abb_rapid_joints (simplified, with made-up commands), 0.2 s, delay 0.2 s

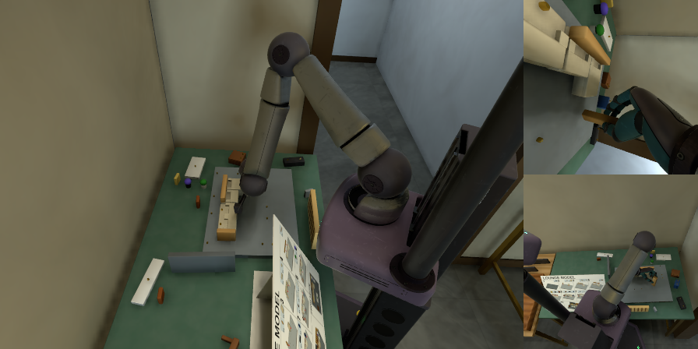R joints 15 59 23 121 65 -77 -77, 437 -136 98, -23 -75 -62, 96 -29 0, 10, tips 15 34 124, 23 59 125, 6 59 125, -10 42 56, -22 42 51. Torso joints 793. Base. Camera 74 635 889, 31 -66 -68, -89 -46 4
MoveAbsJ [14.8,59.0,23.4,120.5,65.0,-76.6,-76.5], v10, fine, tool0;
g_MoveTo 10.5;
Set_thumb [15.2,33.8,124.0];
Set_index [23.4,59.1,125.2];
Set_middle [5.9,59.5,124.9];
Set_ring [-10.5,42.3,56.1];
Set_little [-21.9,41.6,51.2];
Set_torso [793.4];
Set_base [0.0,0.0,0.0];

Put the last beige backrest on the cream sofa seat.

MoveAbsJ [24.0,45.2,28.5,129.3,58.0,-60.7,-75.2], v300, fine, tool0;
g_MoveTo 0.0;
Set_thumb [18.1,56.6,115.3];
Set_index [22.0,47.4,121.2];
Set_middle [5.4,49.0,120.1];
Set_ring [-10.7,42.6,55.7];
Set_little [-21.1,40.8,51.8];
